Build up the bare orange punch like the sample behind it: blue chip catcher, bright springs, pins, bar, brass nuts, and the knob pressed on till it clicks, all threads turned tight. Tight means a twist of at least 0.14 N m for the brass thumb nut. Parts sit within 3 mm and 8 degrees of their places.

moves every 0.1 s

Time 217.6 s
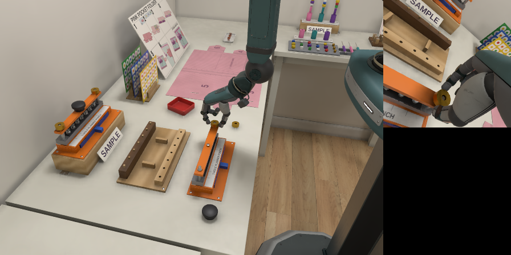C537 R515647450500600500411499546015t511526624i518569625m507544574e546507439

Rt486507500i513493500m500500503
Rt491509500i509492500
Rt500511500i501490499
Rt509514499i494487497m500501501
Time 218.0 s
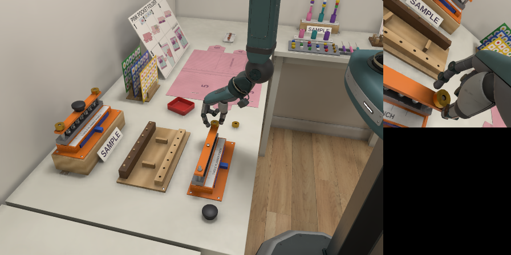C537 R515647450500600500411500546003t498535624i531561625m507544577e546507439

Rt513515498i491485495
Rt515509499i494490496
Rm500500501
Rt515509498i495490496
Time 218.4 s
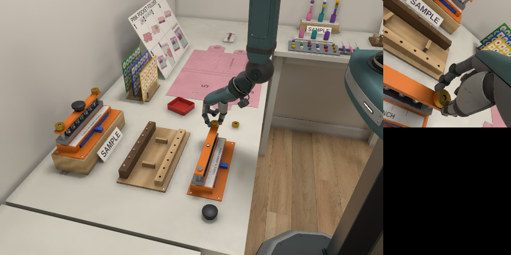C537 R515647450500600500411499546000t500536624i527558624m507545578e546507439

Rt516511497i494490495
Rt516511496i493490495
Rt518512496i494489495
Rt519513496i494489495
